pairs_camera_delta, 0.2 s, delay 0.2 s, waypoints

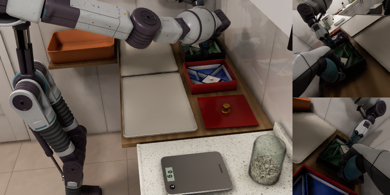R 306 -226 1653, 6 81 58, -8 -57 82, 0, tips 21 49 153, 33 69 154, 8 69 154. L 289 -346 1822, 6 82 57, -9 -57 82, 0, tips 22 -48 153, 34 -68 155, 10 -68 154. Base. Camera 864, -6 -81 -58

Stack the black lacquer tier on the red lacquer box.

R: position x=-3 y=-26 z=-24 rotation rx=+0.1 ry=+0.0 rz=+0.1 thumb thumb_x=+4 thumb_y=+27 thumb_z=-11 index index_x=-2 index_y=-13 index_z=-5 middle middle_x=-1 middle_y=-14 middle_z=-8 | L: position x=-3 y=-26 z=-24 rotation rx=+0.6 ry=+0.1 rz=+0.0 thumb thumb_x=+3 thumb_y=-27 thumb_z=-11 index index_x=-4 index_y=+15 index_z=-6 middle middle_x=-2 middle_y=+12 middle_z=-6 | base forward=+0 left=+0 turn_left=+0.0
